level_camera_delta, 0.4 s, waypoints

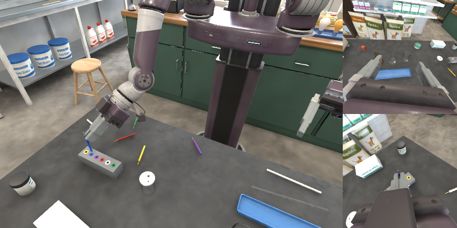R -231 430 406, -65 58 -49, -56 7 83, 5. L 317 293 265, -54 49 -68, -77 4 64, 94. Camera 542, 1 65 76, 100 -1 0

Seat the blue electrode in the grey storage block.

R496505499507491506495 L500500500
